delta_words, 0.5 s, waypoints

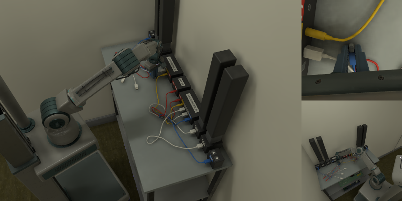R 22 1146 1105, 2 100 -3, -76 -1 -65, 12. Base. Camera 1168, 0 78 62, 100 0 0

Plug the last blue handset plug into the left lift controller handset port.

R left 32 up 25 near 69 tipnear 7 cw 18 tipleft 11 close 12
